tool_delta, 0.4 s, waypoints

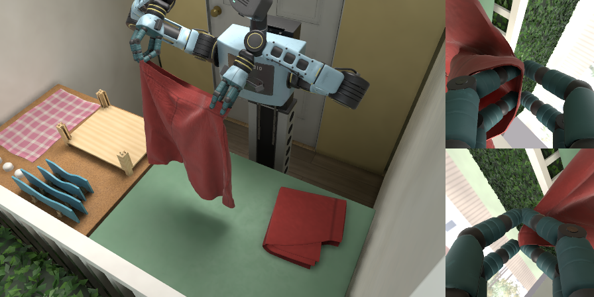R -296 642 986, -36 60 -71, 66 70 26, 0, tips 19 -3 131, 19 6 132, -19 8 130, -19 -7 130. L -55 734 833, -54 62 -56, -11 -72 -69, 0, tips 19 9 129, 19 -6 128, -19 -7 129, -19 7 129. Base. Camera 1282, -4 74 67, 100 6 0

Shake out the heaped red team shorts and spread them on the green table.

R515511501504503468500t500523484i500463473m500469478r500530479 L511527462493512518500t500482490i500527482m500528481r500472482 B500500500
